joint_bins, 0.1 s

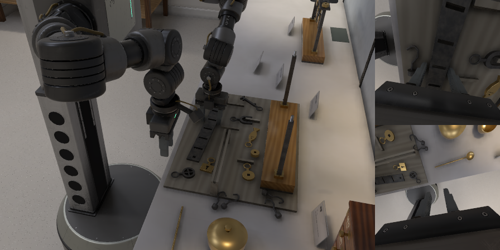R joints 123 56 -123 139 -74 9 -10, 367 -349 982, 0 0 -100, -1 -100 0, 31. L joints 84 5 -119 103 -62 -13 90, 419 61 763, 2 0 -100, 99 -11 2, 52. Torso joints 728. Base. Camera 578 -1038 1647, -17 75 -64, 97 23 1

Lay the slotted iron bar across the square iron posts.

128 128 128 128 128 128 128 71 132 133 132 135 128 130 129 120 128 128 128 128
